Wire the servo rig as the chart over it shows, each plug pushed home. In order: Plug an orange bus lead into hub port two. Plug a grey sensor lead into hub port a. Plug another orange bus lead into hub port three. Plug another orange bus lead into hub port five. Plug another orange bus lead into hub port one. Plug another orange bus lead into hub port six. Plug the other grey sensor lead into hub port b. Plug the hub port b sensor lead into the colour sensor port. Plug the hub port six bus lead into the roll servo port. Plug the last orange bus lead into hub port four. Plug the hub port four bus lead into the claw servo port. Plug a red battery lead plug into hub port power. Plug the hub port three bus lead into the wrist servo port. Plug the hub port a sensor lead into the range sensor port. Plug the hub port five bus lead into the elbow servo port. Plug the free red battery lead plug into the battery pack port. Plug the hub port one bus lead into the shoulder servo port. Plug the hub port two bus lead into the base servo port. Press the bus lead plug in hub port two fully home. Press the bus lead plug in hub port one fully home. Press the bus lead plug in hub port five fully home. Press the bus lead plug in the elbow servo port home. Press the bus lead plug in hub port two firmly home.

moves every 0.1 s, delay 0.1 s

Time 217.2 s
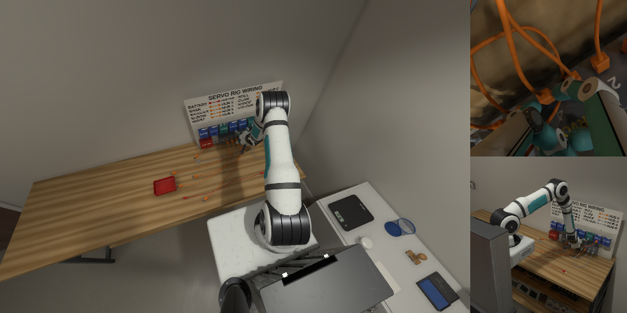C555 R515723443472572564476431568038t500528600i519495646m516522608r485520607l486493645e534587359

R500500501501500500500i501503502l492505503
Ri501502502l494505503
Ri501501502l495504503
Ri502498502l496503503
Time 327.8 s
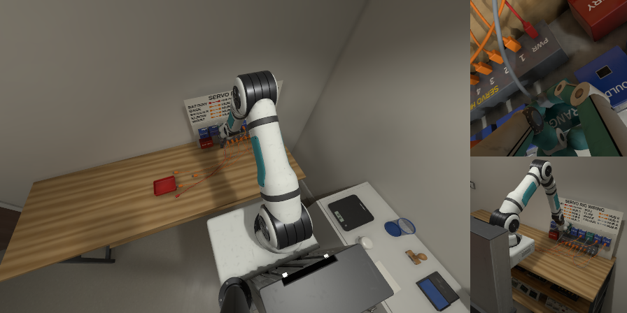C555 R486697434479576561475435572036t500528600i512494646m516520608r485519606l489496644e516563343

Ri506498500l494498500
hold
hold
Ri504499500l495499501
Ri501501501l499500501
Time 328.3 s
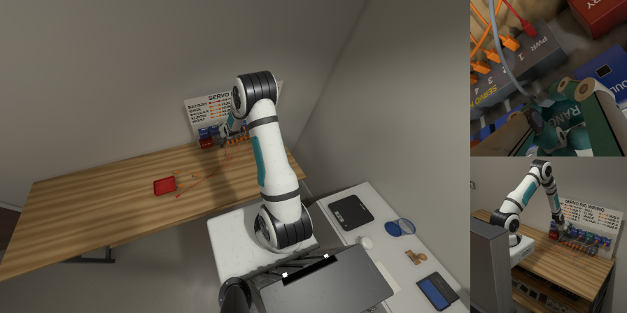C556 R486697434479576562475435572036t500528600i517492646m516520608r485519606l484495644e516564342

R501498499i500502501l501500502
Rl503501501
Rl502500501
hold
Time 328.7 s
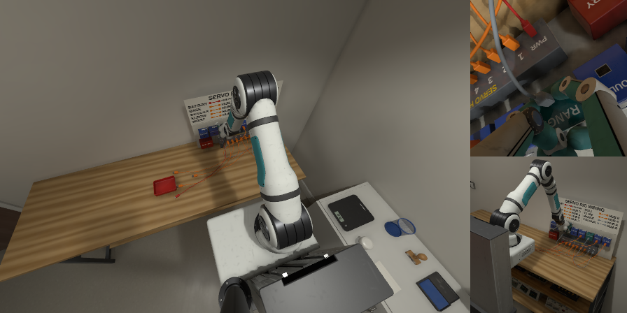C556 R486697434479576562476435572036t500528600i518494647m516520608r485519606l483495646e516563342

hold
R502499498
R502500496
R503500493
R504500491
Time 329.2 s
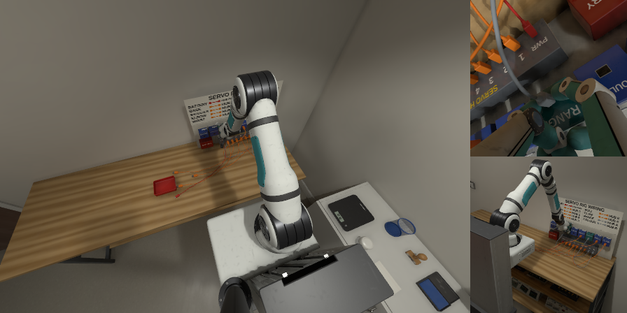C556 R486697433479576562476435572036t500528600i518494647m516520608r485519606l484495646e516563342

R504500491
R504501491
R503500493
R503500495
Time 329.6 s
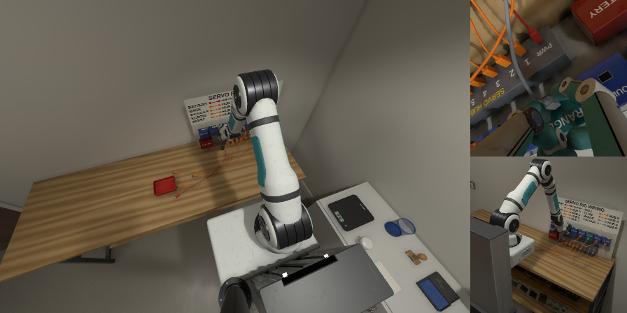C556 R487697430479576562476435572036t500528600i518494647m516520608r485519606l484495646e516562341

hold
hold
R501499499
hold
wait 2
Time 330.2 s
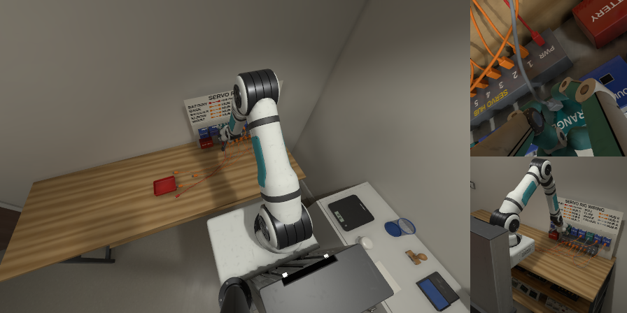C556 R488698429479576562476435572036t500528600i518494647m516520608r485519606l484495646e516562341

Ri494502500l506502500
hold
Ri494502500
Ri494502499l505502499
Ri495502499l503501500
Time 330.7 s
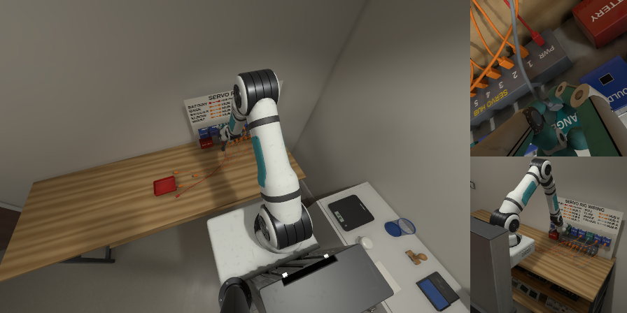C556 R488698429479576562476435572036t500528600i512496647m516520608r485519606l490496646e516562341

Ri496501500
Ri496501500l502501500
Ri495502499l504502499
Ri493503498l505503498
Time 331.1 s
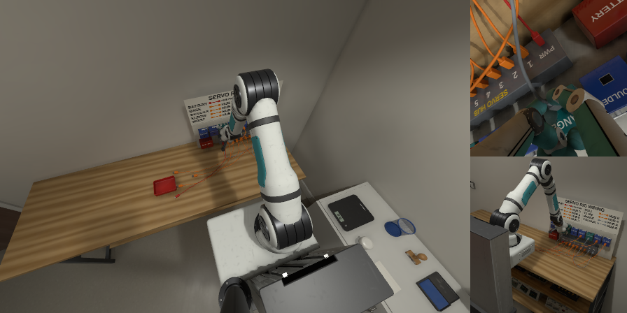C556 R488698429479576562476435572036t500528600i509497648m516520608r485519606l491497647e516562341

Ri493504496l507503497
Rl508503496
Ri497502497l510503494
hold
R500499502
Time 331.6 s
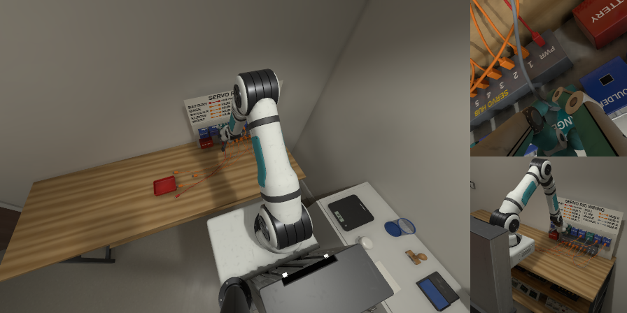C555 R488698428479576562475435572036t500528600i509498648m516520608r485519606l492498647e516562341

R500498503
R499498504501500501500
R499498507
R498498509501500500500
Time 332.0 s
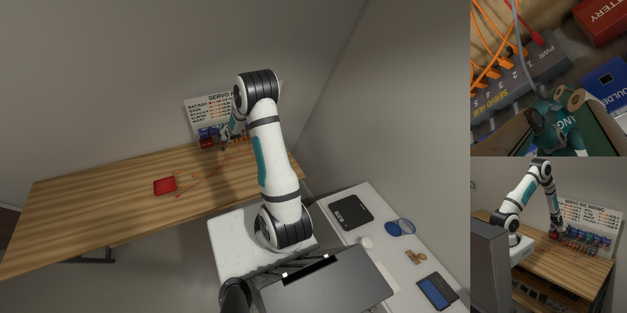C555 R488698429479576562476435572036t500528600i510497648m516520608r485519606l493497647e516562342

R497497510
R496497511i494503497l497504500
R497497511i491507495l496507500
R497498511i490510494l496509500
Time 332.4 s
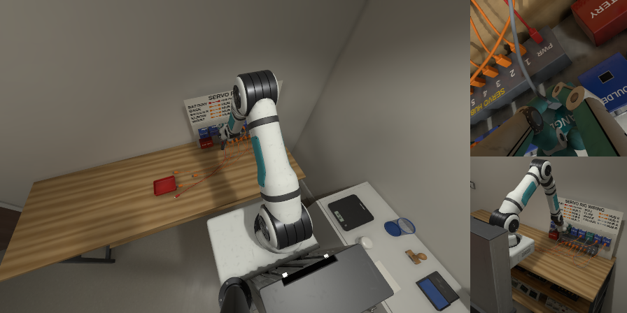C555 R487697432479576562475435572036t500528600i511493648m516520608r485519606l493494647e516563343

Ri491513493l499510499
R498498508i490513492l501511499
Rl503511499
hold
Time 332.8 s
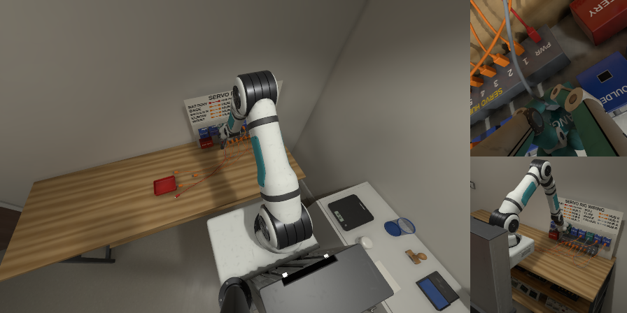C555 R486697432479576561475435572036t500528600i508495647m516520608r485519606l490495647e516563343

hold
R499498508i499504499l503504498
R499498506i498506499l503506497
R500499503i497508498l502507497
R501500500i495511496l502510496
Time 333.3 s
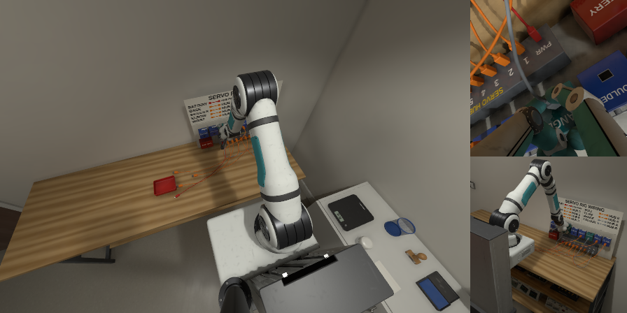C555 R487697432479576562475435572036t500528600i510494648m516520608r485519606l491495647e516563343

R501499499i493512494l504511495
R501498499i492511493l505510495
R501497500
hold
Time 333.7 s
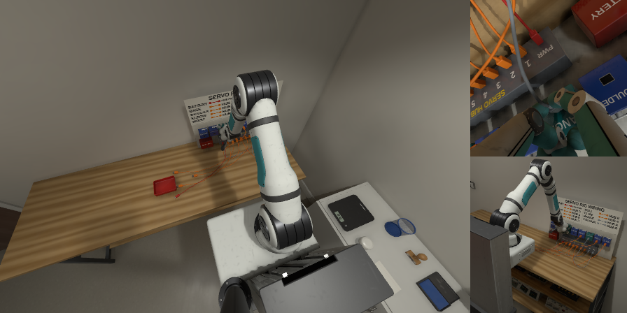C556 R487698430479576562475435572036t500528600i509501647m516520608r485519606l490501646e516563342

hold
Ri506498501l494498501
hold
R501497501
Ri506499500l494498500
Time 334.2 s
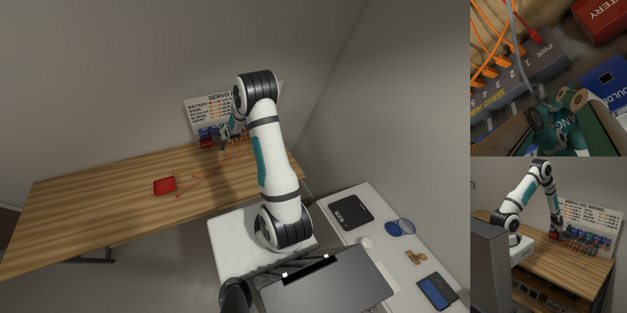C556 R487697430479575562476434571036t500528600i512500647m516520608r485519606l487501646e516562342

Ri506498500l494497500
Ri505496500l497496500
R501499499i501496500l499496500
Rl501497500
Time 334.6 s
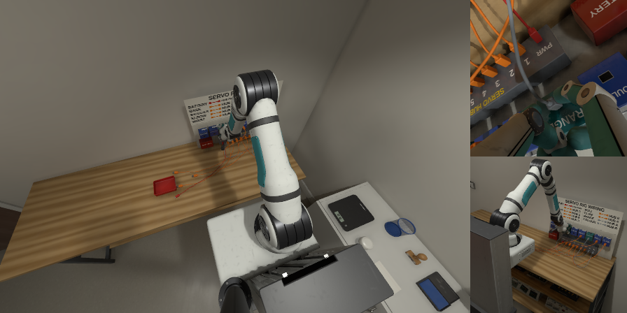C556 R487698430479575562476434571036t500528600i518498647m516520608r485519606l481498646e516562342

Ri499498500
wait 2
R502496496
R503493492
R502489484500497500500
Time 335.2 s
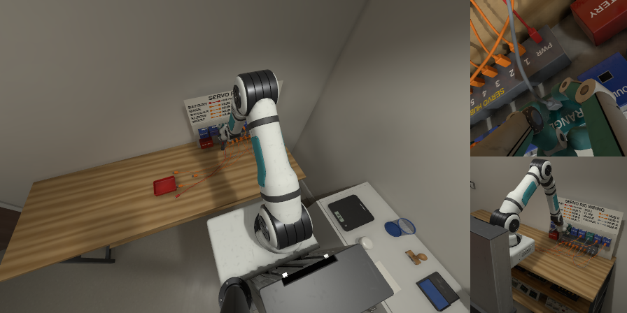C556 R487697430479575562476434571036t500528600i518495647m516520608r485519606l482495646e516562341

R499489477500494500500
R493493470500488500500
R485500466500482500500
R476509464500475500500
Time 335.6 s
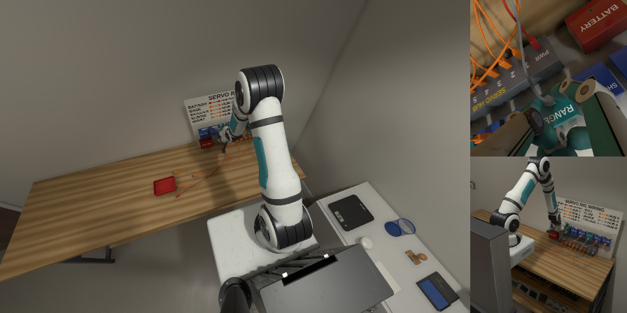C556 R486693421473575560469434568036t500528600i518495647m516520608r485519606l482495646e518557337

R469515463500471501500
R465519463499469501500
R464520463499468500500
R463520463500467500500
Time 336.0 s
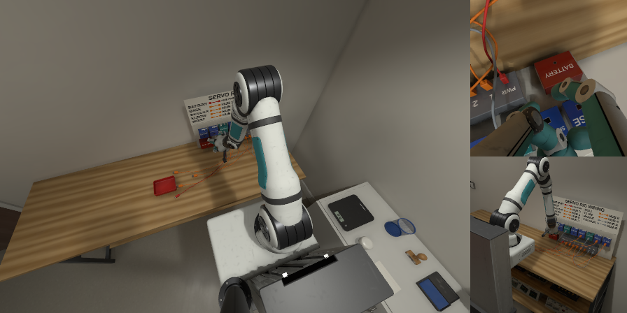C556 R473699405452575545445434551036t500528600i518495647m516520608r485519606l482495646e516559338

R463520463500467501500
R463520464500467501500
R463520464500468500500
R465521466499470500500
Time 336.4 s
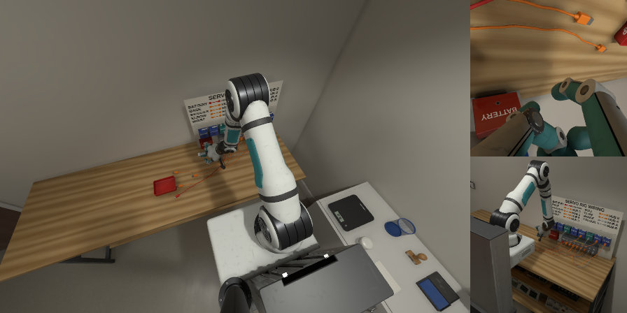C556 R456708389437575519427434520036t500528600i518495647m516520608r485519606l482495646e510566342

R468521469499472500500
R475520476500478501500
R483518483500484501500
R491514490500491501500
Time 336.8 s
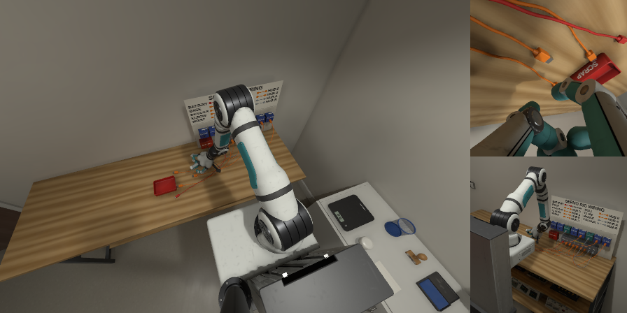C556 R442717376435576493425435490036t500528600i518495647m516520608r485519606l482495646e502576345

R497509495500496500500
R500504498
hold
hold
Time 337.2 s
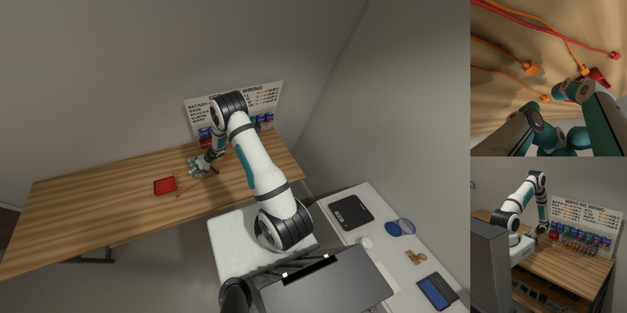C556 R440722373436576487426435484036t500528600i518495647m516520608r485519606l482495646e499580346

hold
R501502500
R500505501500499500500
R499510501500498500500
R499514500500498501500
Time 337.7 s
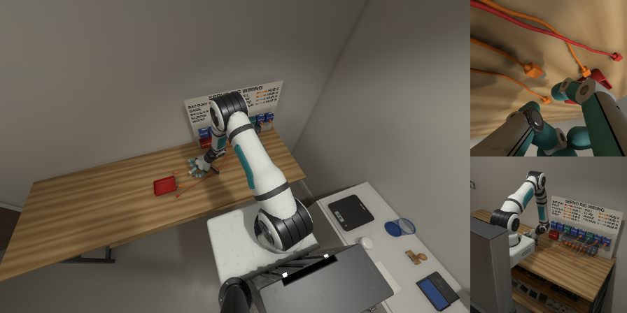C556 R439723373436576486426435484036t500528600i518495647m516520608r485519606l482495646e499582347

R500516500500498501500
R500515500
R500513500
R501510499500500500500
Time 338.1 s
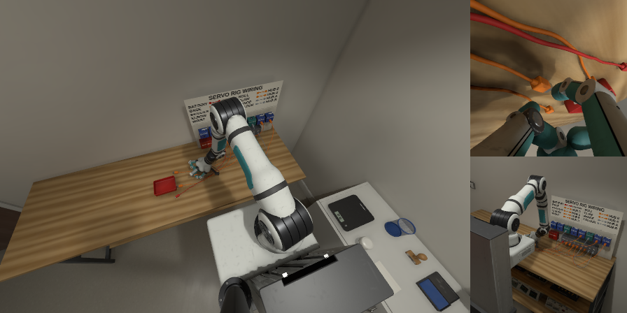C556 R439730374436575484427434482036t500528600i518495647m516520608r485519606l482495646e498588349

R502506500
R502504499
hold
hold
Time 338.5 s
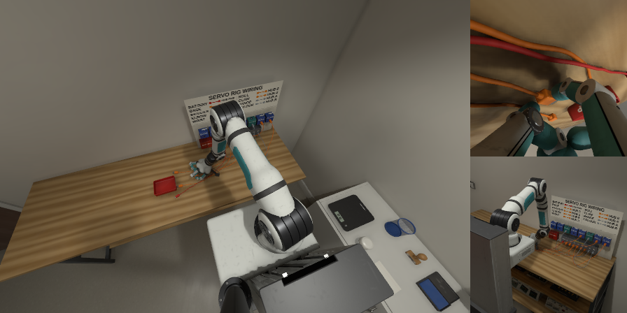C556 R439733374436575484427434482036t500528600i518495647m516520608r485519606l482495646e497592350

R501499500i500499500
hold
Ri499500500l506501500
Ri494502500l509502498
Ri491502497l509502497
Ri490502496l511503495
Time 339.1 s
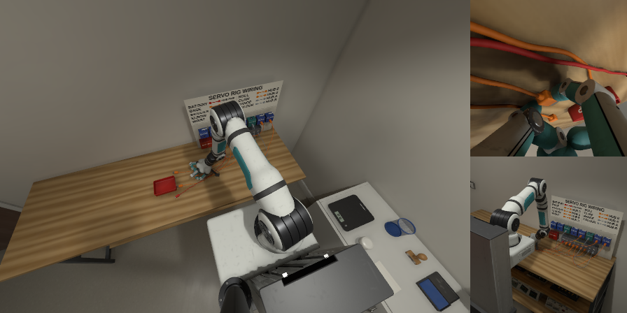C556 R439734374436575484427434482036t500528600i516495647m516520608r485519606l486496646e497592350

Ri487503493l512503493
hold
hold
Ri488501494l511501494
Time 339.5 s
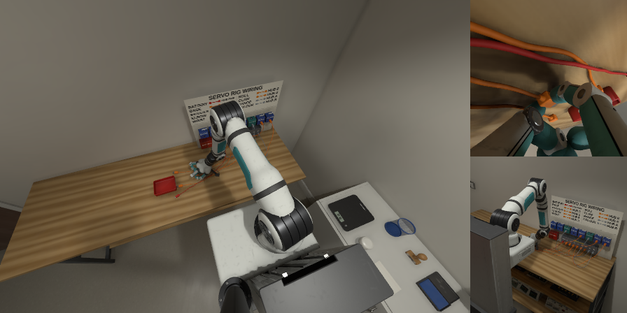C556 R439734374436575484427434482036t500528600i514497647m516520608r485519606l488498645e497592350

Rl511500494
hold
hold
R501496499
R501491499
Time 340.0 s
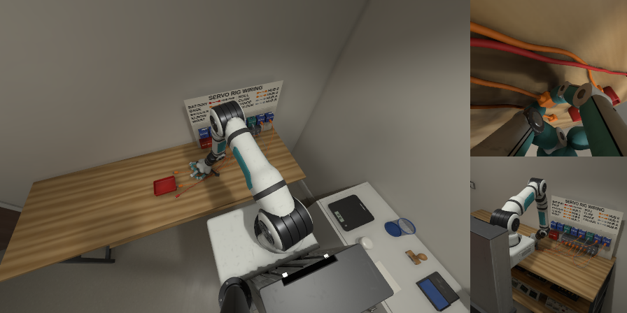C556 R439734374436575484427434482036t500528600i514497647m516520608r485519606l488498645e497592350

R501482499
R502474500
R508467501500503500500
R516464503500507500500
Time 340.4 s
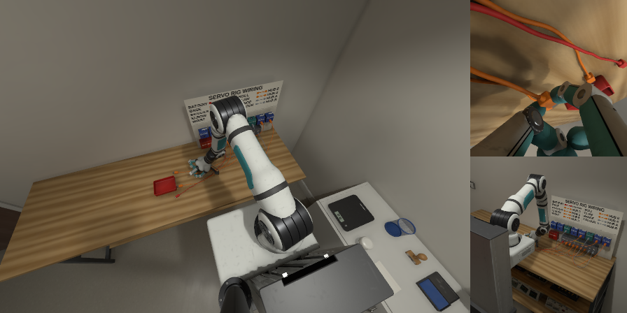C556 R439725374436575485427434482036t500528600i514497647m516520608r485519606l488498645e498586348

R527465506500512500500
R538469509499517500500
R548474512499522500500
R554477514500525500500
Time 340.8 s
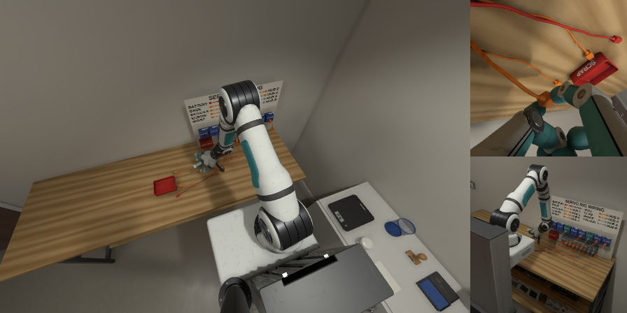C556 R452711378434575498425434498036t500528600i514497647m516520608r485519606l488498645e506571344

R555478516500527500500
R554478519500527500500
R552478524500527500500
R549478527500527500500
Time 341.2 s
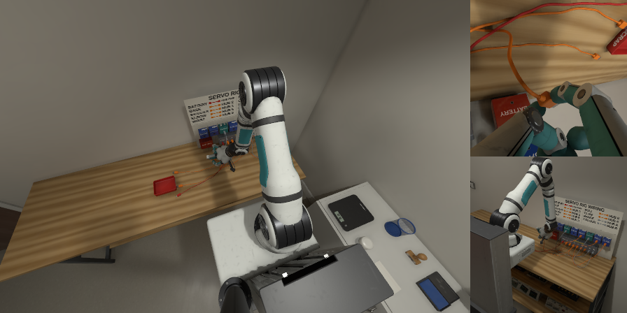C556 R475702386438575524430434527036t500528600i514497647m516520608r485519606l488498645e520560340

R547478531500527500500
R544479534500528499500
R539485539500528499500
R532492543500527500500
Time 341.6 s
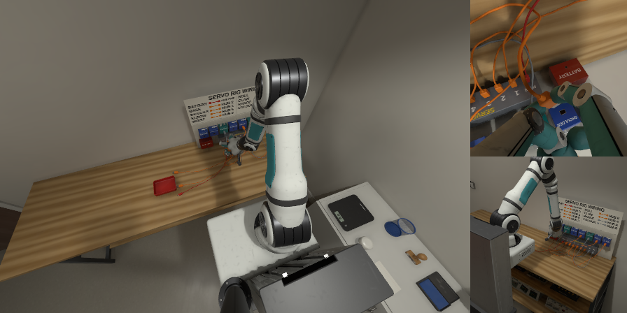C555 R494694401453575546447434553036t500528600i514497647m516520608r485519606l488498645e529552335

R524500548500526500500
R517506550501524499500
R509511546501519499500
R503513540500514500500
